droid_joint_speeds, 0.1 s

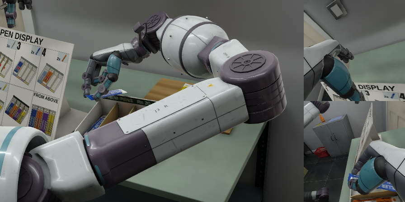R joints -17 114 52 105 159 -70 -23, 584 -238 164, -64 36 -68, 52 86 -3, 5, tips 22 40 153, 24 74 154, 9 56 78. L joints 142 28 -73 96 72 -98 64, 783 6 321, 0 0 -100, -100 0 0, 119, tips 22 14 152, 30 -130 154, 6 -130 154. Torso joints 272. Base. Camera -589 -543 852, 85 10 -52, 9 -99 -5

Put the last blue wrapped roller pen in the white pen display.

[-0.13, 0.17, 0.07, 0.00, 0.12, -0.20, -0.25, 1.00, 0.000, 0.000, 0.000, 0.000, 0.000, 0.000, 0.000, 0.000, 0.000, 0.00, 0.00, 0.00, 0.00, 0.00, 0.00, 0.00, 0.00, 0.000, 0.000, 0.000, 0.000, 0.000, 0.000, 0.000, 0.000, 0.000, 0.000, 0.000, 0.000, 0.00]
